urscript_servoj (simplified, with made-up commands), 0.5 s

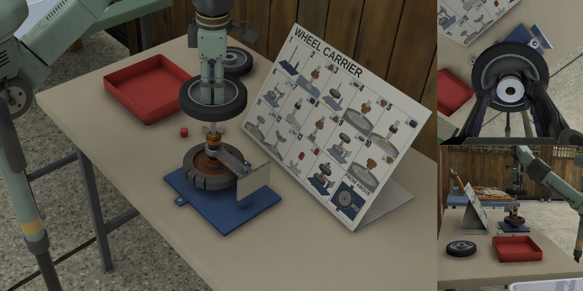R joints 19 120 73 86 59 106 -52, 392 -452 270, -1 0 -100, -89 -46 1, 42. Torso joints 566. Base. Camera -391 -926 915, 65 38 -66, 51 -86 0
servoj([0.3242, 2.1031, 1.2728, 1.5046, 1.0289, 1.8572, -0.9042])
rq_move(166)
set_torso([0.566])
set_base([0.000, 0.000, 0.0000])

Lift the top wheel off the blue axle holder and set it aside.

servoj([0.1320, 2.0881, 1.1984, 1.5095, 1.0380, 1.9217, -0.7520])
rq_move(185)
